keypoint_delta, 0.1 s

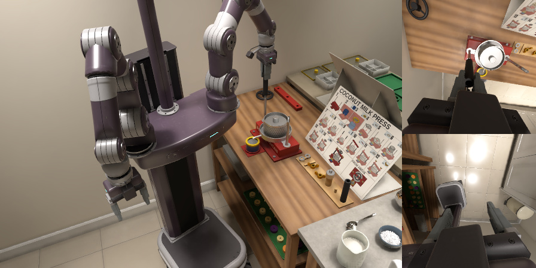R -282 733 596, 1 100 -1, -83 0 -56, 78. L 219 746 1313, 0 100 1, 32 0 -95, 20. Base. Camera 1831, -7 63 78, 99 11 0

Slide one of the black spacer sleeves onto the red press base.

R500500500 L500504500494500519507500480 B500500500
